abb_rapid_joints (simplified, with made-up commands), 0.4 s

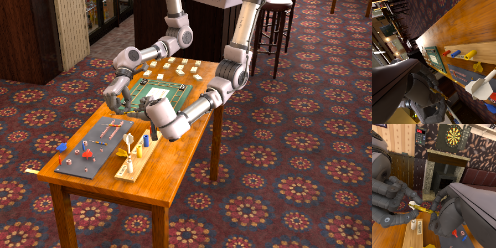R joints -14 -9 103 -152 45 167, 431 -20 190, 15 46 -88, 98 4 19, 0, tips 15 37 108, 21 54 110, 5 45 63, -12 43 56, -28 41 51. L joints 15 2 65 -119 108 -22, 414 24 207, 24 -91 -33, 95 15 26, 18, tips 15 -30 125, 22 -64 125, 5 -63 125, -11 -40 66, -27 -37 60. Torso joints 657. Base. Camera 1217 1006 940, -63 -58 -52, -69 73 2
T_ROB_R: MoveAbsJ [-13.5,-8.5,102.8,-152.3,45.0,166.7], v10, fine, tool0;
T_ROB_R: g_MoveTo 0.0;
T_ROB_R: Set_thumb [15.4,36.6,108.5];
T_ROB_R: Set_index [21.4,53.5,109.9];
T_ROB_R: Set_middle [5.0,44.6,62.8];
T_ROB_R: Set_ring [-11.8,42.8,55.9];
T_ROB_R: Set_little [-27.9,40.8,50.8];
T_ROB_L: MoveAbsJ [14.5,2.4,65.1,-118.6,108.4,-21.9], v10, fine, tool0;
T_ROB_L: g_MoveTo 17.9;
T_ROB_L: Set_thumb [15.3,-30.4,124.6];
T_ROB_L: Set_index [21.9,-63.5,125.2];
T_ROB_L: Set_middle [5.0,-63.2,124.9];
T_ROB_L: Set_ring [-11.3,-40.4,66.3];
T_ROB_L: Set_little [-27.0,-37.2,59.7];
Set_torso [656.7];
Set_base [0.0,0.0,0.0];

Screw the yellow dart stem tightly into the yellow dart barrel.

T_ROB_R: MoveAbsJ [-13.5,-8.5,102.8,-152.3,45.1,166.7], v10, fine, tool0;
T_ROB_R: Set_thumb [17.3,43.6,105.3];
T_ROB_R: Set_index [21.4,47.4,106.5];
T_ROB_R: Set_middle [5.0,45.1,63.5];
T_ROB_R: Set_ring [-11.7,42.8,55.8];
T_ROB_R: Set_little [-27.7,40.9,50.8];
T_ROB_L: MoveAbsJ [18.3,2.0,40.2,-93.9,108.3,0.3], v300, fine, tool0;
T_ROB_L: g_MoveTo 18.2;
T_ROB_L: Set_thumb [15.2,-30.5,124.6];
T_ROB_L: Set_index [22.3,-63.9,125.1];
T_ROB_L: Set_middle [5.0,-63.1,124.9];
T_ROB_L: Set_ring [-11.5,-40.4,65.5];
T_ROB_L: Set_little [-27.2,-37.1,59.8];
Set_base [0.0,0.1,0.0];
